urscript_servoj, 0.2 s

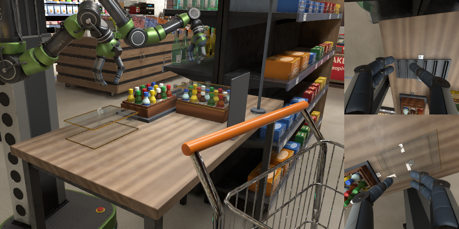R joints -12 -6 135 30 -102 141, 392 -102 1031, -1 -3 -100, -44 -90 3, 36, tips 0 -27 146, 12 25 147, -12 26 147. L joints 48 30 84 29 -101 121, 483 618 1017, -15 5 -99, 93 -34 -16, 32, tips 0 26 145, 12 -24 147, -12 -24 147. Torso joints 705. Base. Camera 1004 -1033 1283, -35 88 -32, 93 37 3
servoj([-0.2124, -0.1045, 2.3621, 0.5184, -1.7718, 2.4655]) # right
rq_move(183) # right
set_thumb([0.000, -0.027, 0.146]) # right
set_index([0.012, 0.025, 0.147]) # right
set_middle([-0.012, 0.026, 0.147]) # right
servoj([0.8360, 0.5316, 1.4688, 0.5072, -1.7555, 2.1116]) # left
rq_move(189) # left
set_thumb([0.000, 0.026, 0.145]) # left
set_index([0.012, -0.024, 0.147]) # left
set_middle([-0.012, -0.024, 0.147]) # left
set_torso([0.705])
set_base([0.000, 0.000, 0.0000])

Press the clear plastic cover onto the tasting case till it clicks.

servoj([-0.1280, -0.1645, 2.3305, 0.5480, -1.7278, 2.3584]) # right
rq_move(174) # right
set_thumb([0.000, -0.029, 0.146]) # right
set_index([0.012, 0.028, 0.147]) # right
set_middle([-0.012, 0.028, 0.147]) # right
servoj([0.8360, 0.5317, 1.4680, 0.5071, -1.7550, 2.1113]) # left
set_index([0.012, -0.025, 0.147]) # left
set_base([0.000, 0.000, -0.0001])
